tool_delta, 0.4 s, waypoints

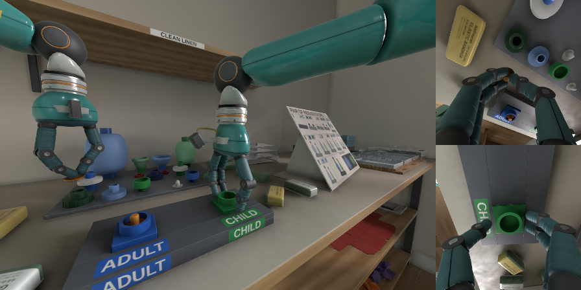R 23 137 290, -2 100 1, -49 -2 87, 57, tips 0 -37 146, 12 37 147, -12 37 147. L -293 80 290, 0 100 0, 51 0 86, 0, tips 0 9 145, 12 -8 146, -12 -8 147. Base. Camera 184, 0 11 99, 100 0 0

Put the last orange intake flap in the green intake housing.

R499498477500500500499t500500500i500499500m500499500 L479512497500500509500t500495498i500503499m500504498 B500500500
